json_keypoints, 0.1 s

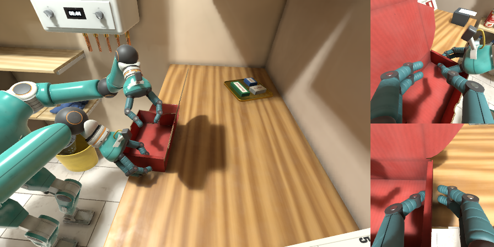R 702 -3 36, 71 5 -70, 8 -100 2, 20, tips 0 -19 146, 12 18 146, -12 18 146. L 689 96 130, 44 -68 -59, -84 -55 0, 35, tips 0 27 146, 12 -26 147, -12 -26 147. Base. Camera 862 -304 492, -10 74 -66, 99 14 1
{"right": {"points": [616.5, -8.6, 119.8, 700.3, 17.1, 35.4, 703.6, -23.1, 36.1], "thumb": [0.0, -19.3, 145.6], "index": [11.5, 18.4, 146.4], "middle": [-11.5, 18.0, 146.4]}, "left": {"points": [635.3, 177.7, 200.4, 665.5, 81.3, 130.0, 711.8, 111.5, 130.3], "thumb": [0.0, 26.6, 145.7], "index": [11.5, -25.9, 146.6], "middle": [-11.5, -25.7, 146.6]}, "base": [0.0, 0.0, 0.000]}

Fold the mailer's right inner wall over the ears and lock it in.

{"right": {"points": [617.0, -8.9, 119.3, 700.6, 16.9, 34.7, 704.0, -23.7, 35.4], "thumb": [0.0, -19.6, 145.7], "index": [11.5, 18.0, 146.3], "middle": [-11.5, 18.1, 146.4]}, "left": {"points": [635.7, 177.1, 200.2, 665.4, 80.7, 129.5, 712.2, 111.4, 129.4], "thumb": [0.0, 26.6, 145.5], "index": [11.5, -26.2, 146.6], "middle": [-11.5, -25.9, 146.5]}, "base": [0.0, -0.1, 0.000]}
